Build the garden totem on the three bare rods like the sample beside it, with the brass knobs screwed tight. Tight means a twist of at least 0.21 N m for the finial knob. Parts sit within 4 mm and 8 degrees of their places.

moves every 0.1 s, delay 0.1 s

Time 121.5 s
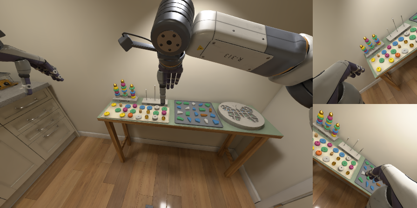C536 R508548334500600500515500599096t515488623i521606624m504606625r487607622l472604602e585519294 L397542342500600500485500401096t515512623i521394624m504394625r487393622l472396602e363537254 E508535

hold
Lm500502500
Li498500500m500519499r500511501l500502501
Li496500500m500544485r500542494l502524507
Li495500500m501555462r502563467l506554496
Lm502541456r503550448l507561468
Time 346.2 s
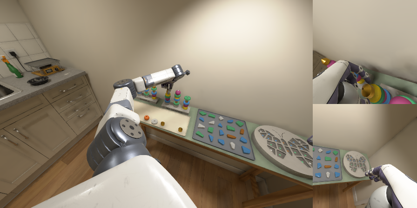C540 R592547283500600500589500545096t515488623i521606624m504606625r487607622l472604602e604517198 L525613425500600500543500410017t507475624i523431625m506455570r490458562l478460557e462571363 E563540

Lt504489498i498512498
Lt502484497i501516497
Lt498484497i502515497
Li503515496
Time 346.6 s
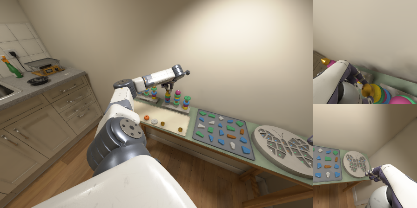C540 R592547283500600500589500545096t515488623i521606624m504606625r487607622l472604602e604517198 L525613424500600500543500410014t515474624i515435625m506455570r490458562l478460557e462571363 E563540

Li504515495
Lt497484496i504515495
Lt498483496i504516495
Lt498481496i503516495
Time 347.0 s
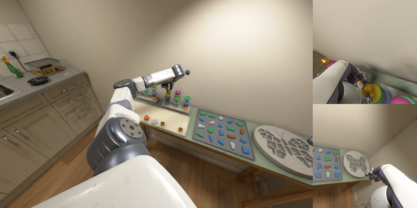C540 R592547283500600500589500545096t515488623i521606624m504606625r487607622l472604602e604517198 L525613425500600500543500410013t511473624i518436625m506455570r490458562l478460557e462571363 E563540

Lt499481497i502516495
Lt501481497i501517495
Lt503481497
Lt497497500i504502500
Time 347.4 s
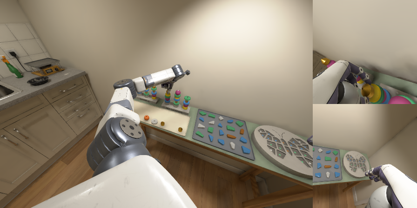C540 R592547283500600500589500545096t515488623i521606624m504606625r487607622l472604602e603517198 L525613424500600500543500410007t503469624i526439625m506455570r490458562l478460557e462571363 E563540

Lt496501500i504499500
Lt496502500i504498500
Lt500504500i500496500
Lt507507500i494493500
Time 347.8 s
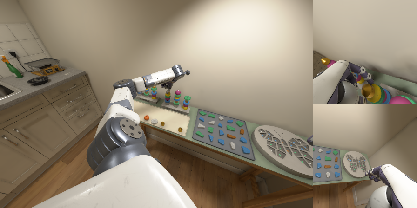C540 R592547283500600500589500545096t515488623i521606624m504606625r487607622l472604602e604517198 L525613425500600500543500410006t498468624i532439625m506455570r490458562l478460557e462571363 E563540

Lt514508500i487492500
Lt515507500i485494500
Lt511501500i490500500
Lt505492499i496508499
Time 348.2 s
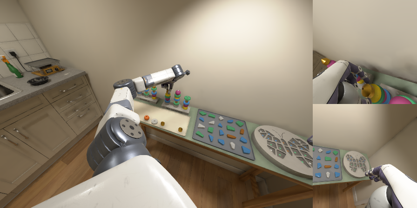C540 R592547283500600500589500545096t515488623i521606624m504606625r487607622l472604602e604517198 L525613425500600500543500410018t510476624i520431625m506455570r490458562l478460557e462571363 E563540

Lt502485497i500515497
Lt501483496i501516496
Lt498485496i503515496
Lt497484496
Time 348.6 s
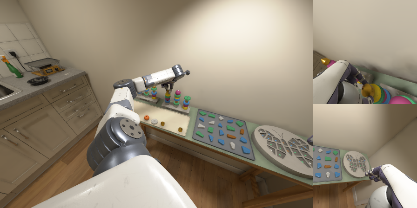C540 R592547283500600500589500545096t515488623i521606624m504606625r487607622l472604602e604517198 L525613424500600500543500410014t515474624i515435625m506455570r490458562l478460557e462571363 E563540

Li504515495
Lt497483496i503516495
Lt498482496i504516495
Lt499481497i503517495
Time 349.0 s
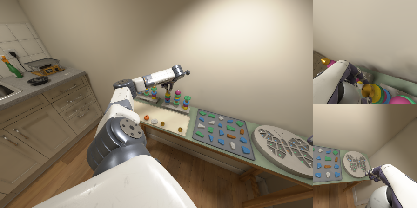C540 R592547283500600500589500545096t515488623i521606624m504606625r487607622l472604602e604517198 L525613425500600500543500410012t510473624i519436625m506455570r490458562l478460557e462571363 E563540

Lt501481497i502517495
Lt503482498
Li498516495
Lt497500500i503501500
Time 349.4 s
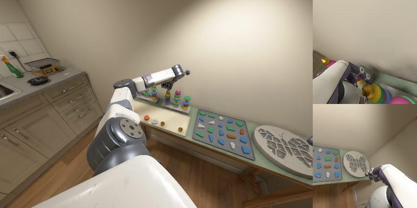C540 R592547283500600500589500545096t515488623i521606624m504606625r487607622l472604602e604517198 L525613424500600500543500410005t501467624i527439625m506455570r490458562l478460557e462571363 E563540

Lt496503500i505498500
Lt498505500i502496500
L500501500t504507500i497494500
Lt511508500i489492500
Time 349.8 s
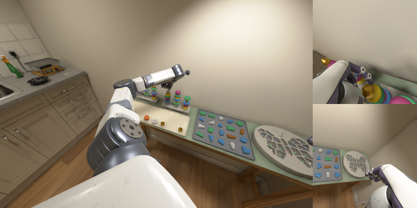C540 R592547283500600500589500545096t515488623i521606624m504606625r487607622l472604602e604517198 L525613425500600500543500410007t497469624i532439625m506455570r490458562l478460557e462571363 E563540

Lt515507500i485493500
Lt513503500i488497500
Lt508496499i494505499
Lt504488498i499513498
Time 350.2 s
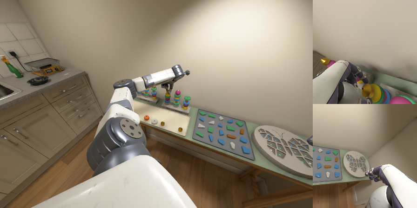C540 R592547283500600500589500545096t515488623i521606624m504606625r487607622l472604602e604517198 L525613425500600500543500410019t512476624i517430625m506455570r490458562l478460557e462571363 E563540

Lt502483497i501517497
Lt498484497i502515496
Li503515496
Lt497484496i504515495
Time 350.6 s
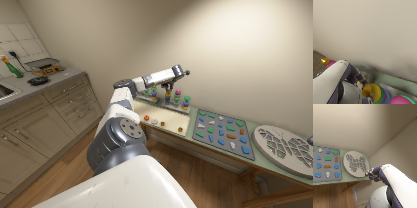C540 R592547283500600500589500545096t515488623i521606624m504606625r487607622l472604602e604517198 L525613425500600500543500410013t514473624i515435625m506455570r490458562l478460557e462571363 E563540

Lt497483496i504515495
Lt497482496i504516495
Lt498481496i503516495
Lt500481497i503517495
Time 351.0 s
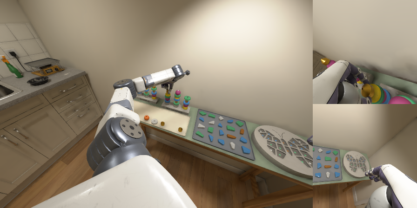C540 R592547283500600500589500545096t515488623i521606624m504606625r487607622l472604602e604517197 L525613425500600500543500410012t509472624i520436625m506455570r490458562l478460557e462571363 E563540

Lt501481497
Lt503482497i498517495
Lt497498500i503501500
Lt496501500i504498500
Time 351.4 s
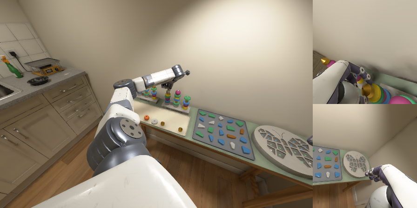C540 R592547283500600500589500545096t515488623i521606624m504606625r487607622l472604602e604517198 L525613424500600500543500410004t502467624i529440625m506455570r490458562l478460557e462571363 E563540

Lt496503500
Lt501505500i499495500
Lt508508500i492492500
Lt514508500i486492500
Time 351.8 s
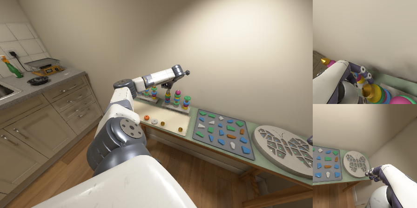C540 R592547283500600500589500545096t515488623i521606624m504606625r487607622l472604602e604517197 L525613425500600500543500410008t498470624i532438625m506455570r490458562l478460557e462571363 E563540

Lt515506500i486495500
Lt509499499i491502499
Lt505490498i497510498
Lt502484497i501516497
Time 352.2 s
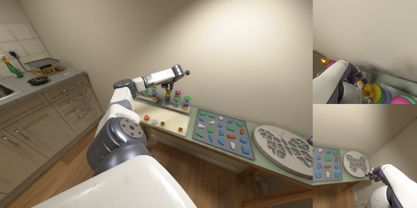C540 R592547283500600500589500545096t515488623i521606624m504606625r487607622l472604602e604517198 L525613425500600500543500410019t514477624i516431625m506455570r490458562l478460557e462571363 E563540

Lt498484497i502516497
hold
Lt498485496i504515495
Lt498484496
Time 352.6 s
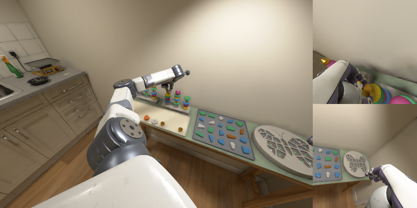C540 R592547283500600500589500545096t515488623i521606624m504606625r487607622l472604602e604517198 L525613425500600500543500410013t513473624i515435625m506455570r490458562l478460557e462571363 E563540

Lt498483496i505515495
Lt498482496i503516495
Lt499481497i502516496
Lt501481497i501516495
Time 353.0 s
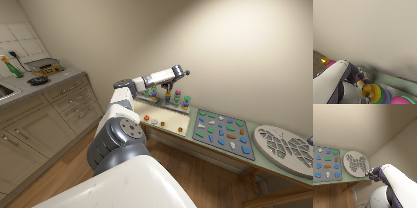C540 R592547283500600500589500545096t515488623i521606624m504606625r487607622l472604602e604517197 L525613424500600500543500410011t507472624i522437625m506455570r490458562l478460557e462571363 E563540

Lt503481497i500516495
Lt497496500i504503500
Lt496500500i504499500
Lt495502500i504498500
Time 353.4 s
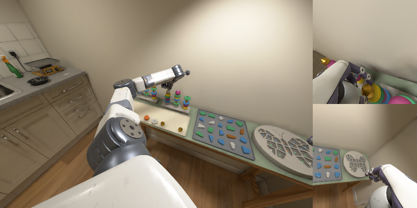C540 R592547283500600500589500545096t515488623i521606624m504606625r487607622l472604602e604517198 L525613424500600500543500410004t501467624i529441625m506455570r490458562l478460557e462571363 E563540

Lt498503500i501496500
Lt505507500i495493500
Lt513508500i488492500
Lt516507500i485494500
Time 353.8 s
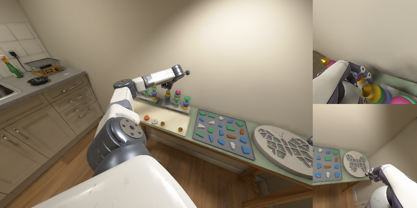C540 R592547283500600500589500545096t515488623i521606624m504606625r487607622l472604602e604517197 L525613425500600500543500410010t499471624i531436625m506455570r490458562l478460557e462571363 E563540

Lt512502500i489499500
Lt506494499i495507499
Lt503486497i500514497
Lt501483496i501516496
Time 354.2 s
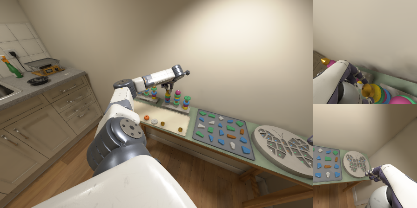C540 R592547283500600500589500545096t515488623i521606624m504606625r487607622l472604602e604517198 L525613425500600500543500410017t515476624i516433625m506455570r490458562l478460557e462571363 E563540

Lt498484496i502515496
Li503515496
Lt497484496i504515496
Lt497483496i504515495
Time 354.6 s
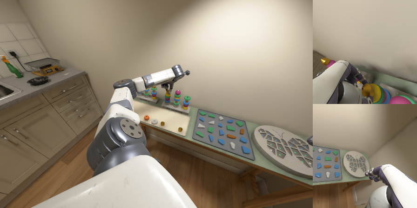C540 R592547283500600500589500545096t515488623i521606624m504606625r487607622l472604602e604517198 L525613424500600500543500410013t513473624i516435625m506455570r490458562l478460557e462571363 E563540

Lt498482496i504516495
Lt499481497i503516495
Lt500481497i501517495
Lt502481497i499516495
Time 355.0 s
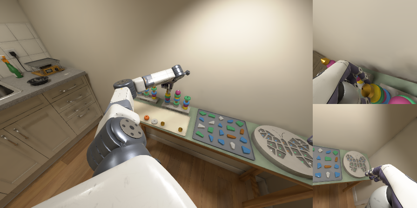C540 R592547283500600500589500545096t515488623i521606624m504606625r487607622l472604602e604517197 L525613424500600500543500410010t506471624i524437625m506455570r490458562l478460557e462571363 E563540

Li498516495
Lt497498500i504501500
Lt495501500i505498500
Lt496503500i503497500
